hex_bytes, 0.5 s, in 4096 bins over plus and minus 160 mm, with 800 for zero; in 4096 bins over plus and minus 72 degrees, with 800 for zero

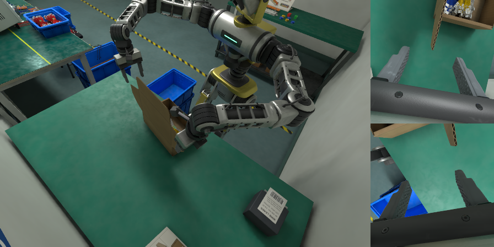R -198 574 708, 16 98 -9, -82 8 -57, 69. L 55 545 326, -12 97 20, 78 -3 63, 70. Base. Camera 787, 7 79 61, 100 -9 0

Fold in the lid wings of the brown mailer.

9C897F6CD7D98737995E780980A8017FB80A8095E2800800800
